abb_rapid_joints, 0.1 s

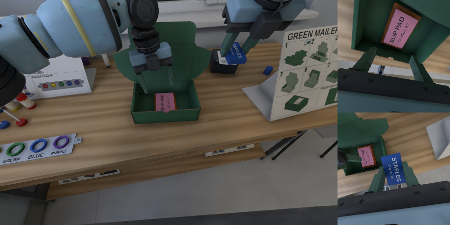R joints 149 41 -90 108 94 -92 65, 534 -182 1033, 35 0 -93, 1 -100 1, 39. L joints 129 10 -91 67 106 -89 68, 576 7 895, -12 -16 -98, 19 -97 13, 77. Torso joints 313. Base. Camera 218 -5 1206, 62 -4 -79, -6 -100 0
T_ROB_R: MoveAbsJ [148.8,41.4,-90.1,107.5,94.3,-92.1,65.5], vmax, fine, tool0;
T_ROB_R: g_MoveTo 38.7;
T_ROB_L: MoveAbsJ [129.4,10.2,-90.7,67.3,106.4,-89.0,68.1], vmax, fine, tool0;
T_ROB_L: g_MoveTo 77.3;
Set_torso [312.5];
Set_base [0.0,0.0,0.0];

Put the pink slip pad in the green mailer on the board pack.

T_ROB_R: MoveAbsJ [144.7,34.9,-92.1,104.0,91.9,-89.0,68.3], vmax, fine, tool0;
T_ROB_R: g_MoveTo 27.1;
T_ROB_L: MoveAbsJ [127.8,19.1,-85.0,69.6,116.5,-89.4,75.3], vmax, fine, tool0;
T_ROB_L: g_MoveTo 44.7;
Set_torso [314.6];
Set_base [-0.1,0.2,0.0];
